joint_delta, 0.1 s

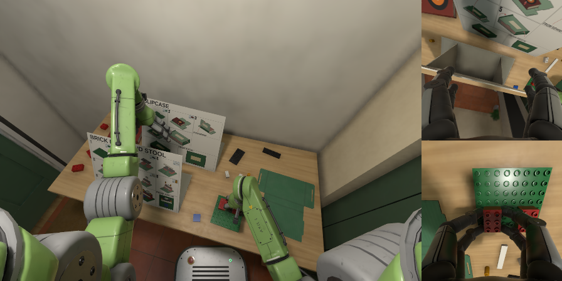R joints -19 -31 29 95 142 114 89, 319 -117 26, 0 0 -100, 31 95 0, 29, tips 18 -21 146, 18 24 146, -18 24 146, -18 -22 146. L joints 5 -8 88 35 67 -156 152, 518 234 303, 0 0 -100, -1 -100 0, 126, tips 18 74 147, 18 -74 147, -18 -74 147, -18 74 147. Torso joints 826. Base. Head 0 55. Camera 103 0 863, 57 0 -82, 0 -100 0

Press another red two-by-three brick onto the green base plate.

R500500500499500501500506t500495500i500504500m500504500r500496500 B500500500 E501500
